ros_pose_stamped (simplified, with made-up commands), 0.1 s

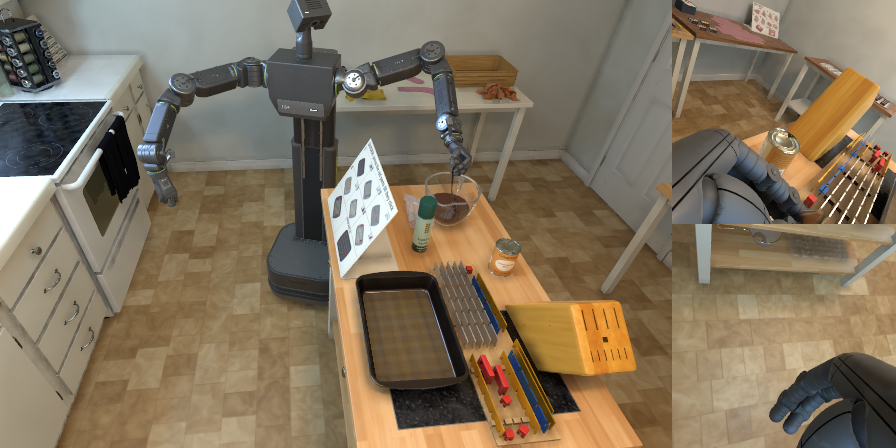R 571 -394 950, -27 -44 -85, 43 74 -52, 30, tips 13 18 105, 20 60 105, 5 61 105, -8 34 55, -18 33 50. L 424 619 1136, 85 -32 -42, -29 -95 15, 0, tips 11 -33 104, 19 -39 104, 5 -43 105, -9 -36 47, -18 -36 43. Base. Camera 1678 447 1894, -75 -14 -64, -20 98 3
right_pose: {position: {x: 0.5708, y: -0.3936, z: 0.9503}, orientation: {x: -0.252, y: -0.929, z: 0.259, w: 0.077}}
right_gripper: {position: 0.0297}
right_thumb: {thumb_x: 0.0127, thumb_y: 0.0182, thumb_z: 0.1048}
right_index: {index_x: 0.0196, index_y: 0.0603, index_z: 0.1051}
right_middle: {middle_x: 0.0051, middle_y: 0.0606, middle_z: 0.1049}
right_ring: {ring_x: -0.0081, ring_y: 0.0335, ring_z: 0.0553}
right_little: {little_x: -0.0178, little_y: 0.0328, little_z: 0.0498}
left_pose: {position: {x: 0.4245, y: 0.6185, z: 1.1357}, orientation: {x: 0.840, y: -0.085, z: 0.518, w: 0.139}}
left_gripper: {position: 0.0000}
left_thumb: {thumb_x: 0.0107, thumb_y: -0.0327, thumb_z: 0.1035}
left_index: {index_x: 0.0190, index_y: -0.0393, index_z: 0.1039}
left_middle: {middle_x: 0.0053, middle_y: -0.0434, middle_z: 0.1049}
left_ring: {ring_x: -0.0087, ring_y: -0.0359, ring_z: 0.0468}
left_little: {little_x: -0.0185, little_y: -0.0355, little_z: 0.0430}
base: {forward: 0.0000, left: 0.0000, turn_left: 0.000}

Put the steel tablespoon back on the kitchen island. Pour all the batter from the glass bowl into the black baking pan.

right_pose: {position: {x: 0.5706, y: -0.3937, z: 0.9503}, orientation: {x: -0.252, y: -0.929, z: 0.258, w: 0.077}}
right_gripper: {position: 0.0301}
right_thumb: {thumb_x: 0.0128, thumb_y: 0.0181, thumb_z: 0.1049}
right_middle: {middle_x: 0.0052, middle_y: 0.0601, middle_z: 0.1058}
right_ring: {ring_x: -0.0081, ring_y: 0.0334, ring_z: 0.0551}
right_little: {little_x: -0.0176, little_y: 0.0328, little_z: 0.0499}
left_pose: {position: {x: 0.4244, y: 0.6139, z: 1.1711}, orientation: {x: 0.839, y: -0.086, z: 0.518, w: 0.140}}
left_thumb: {thumb_x: 0.0180, thumb_y: -0.0672, thumb_z: 0.0820}
left_index: {index_x: 0.0132, index_y: -0.0199, index_z: 0.0916}
left_middle: {middle_x: 0.0035, middle_y: -0.0275, middle_z: 0.0949}
left_ring: {ring_x: -0.0088, ring_y: -0.0360, ring_z: 0.0465}
left_little: {little_x: -0.0181, little_y: -0.0356, little_z: 0.0431}
